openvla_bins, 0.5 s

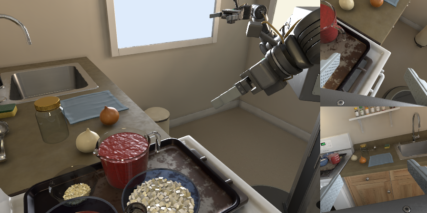R 321 -482 1199, -83 32 -46, -56 -40 73, 110. L 162 -30 523, -55 43 72, 63 -36 69, 110. Camera 454, 0 -89 -46

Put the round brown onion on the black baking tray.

128 128 128 128 128 128 255 75 151 195 142 140 103 255
